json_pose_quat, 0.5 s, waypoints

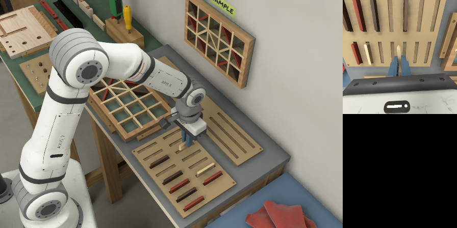R 504 101 54, 0 0 -100, -35 94 0, 7. Camera 195 -602 1049, 23 62 -75, 94 -34 0
{"arm": {"position": [0.504, 0.101, 0.054], "rotation": [0.002, -0.176, 0.984, -0.001], "gripper": 0.007}}

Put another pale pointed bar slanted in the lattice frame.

{"arm": {"position": [0.430, 0.273, 0.059], "rotation": [0.000, -0.367, 0.930, -0.002], "gripper": 0.000}}
